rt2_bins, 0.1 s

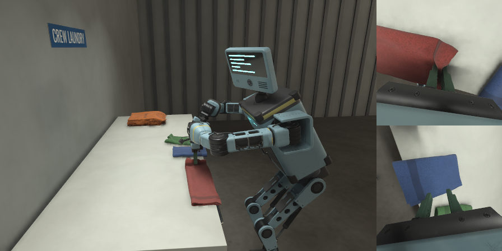R 485 -260 911, 46 11 -88, 89 1 47, 36. L 498 -31 828, 0 14 -99, -1 -99 -14, 10. Base. Camera 608 1367 1489, -5 -95 -29, -100 6 -2

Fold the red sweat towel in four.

0 128 128 128 128 128 128 173 128 133 136 124 128 128 243 128 128 128
